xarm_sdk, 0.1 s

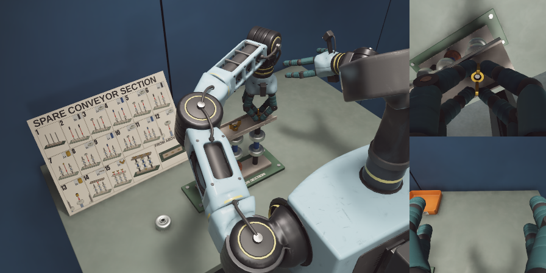R 584 -271 284, 90 8 -44, 9 -100 -1, 112, tips 19 -66 131, 19 66 131, -19 66 131, -19 -66 131. L 500 -56 235, 0 0 -100, -43 -90 0, 2, tips 19 10 130, 19 -9 131, -19 -11 131, -19 8 131. Base. Camera -214 439 941, 67 -30 -68, -44 -90 -4
right.set_servo_cartesian([584.5, -271.2, 284.3, -178.9, -64.1, 4.0])
right.set_gripper_position(850)
right.move_thumb(18.6, -66.0, 131.1)
right.move_index(18.6, 65.9, 131.1)
right.move_middle(-18.6, 65.9, 131.1)
right.move_ring(-18.6, -65.9, 131.1)
left.set_servo_cartesian([499.5, -56.4, 235.0, 179.8, 0.2, -25.2])
left.set_gripper_position(17)
left.move_thumb(18.5, 9.8, 130.3)
left.move_index(18.6, -8.6, 131.0)
left.move_middle(-18.6, -10.6, 131.3)
left.move_ring(-18.6, 7.7, 130.8)
base.move(0.0, 0.0, 0.0)

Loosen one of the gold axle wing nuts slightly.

right.set_servo_cartesian([584.5, -271.1, 284.3, -178.9, -64.1, 4.1])
right.move_thumb(18.6, -65.8, 131.2)
right.move_index(18.6, 65.7, 131.2)
right.move_middle(-18.6, 65.7, 131.2)
right.move_ring(-18.6, -65.7, 131.2)
left.set_servo_cartesian([499.3, -56.3, 234.7, 179.8, 0.1, -25.2])
left.set_gripper_position(109)
left.move_thumb(18.5, 15.8, 130.8)
left.move_index(18.6, -16.6, 130.9)
left.move_middle(-18.6, -16.1, 131.4)
left.move_ring(-18.6, 16.7, 130.8)
base.move(-0.1, 0.0, 0.0)
